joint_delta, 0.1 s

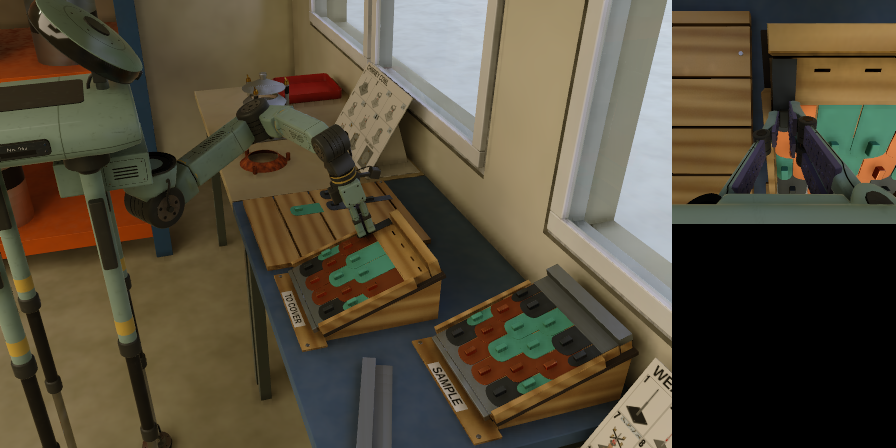R joints -31 108 76 109 88 93 -76, 704 -202 124, 34 -2 -94, -6 -100 0, 11. Torso joints 575. Base. Camera 169 -1491 942, 29 81 -50, 94 -34 0

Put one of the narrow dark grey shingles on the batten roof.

R500498503501503497500489
